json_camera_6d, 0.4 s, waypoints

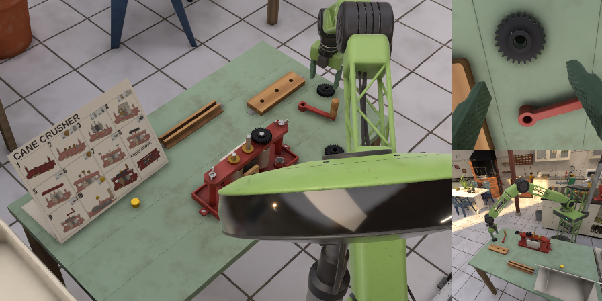R 335 -236 2136, -1 67 74, 81 44 -39, 80. Base. Camera 1499, 1 -67 -74
{"arm": {"position": [0.335, -0.236, 2.136], "rotation": [0.584, -0.599, 0.548, 0.812, 0.435, -0.390], "gripper": 0.080}, "base": [0.000, 0.000, 0.000]}

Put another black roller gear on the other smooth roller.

{"arm": {"position": [0.349, -0.229, 2.176], "rotation": [0.576, -0.608, 0.546, 0.817, 0.433, -0.381], "gripper": 0.080}, "base": [0.000, 0.000, 0.000]}
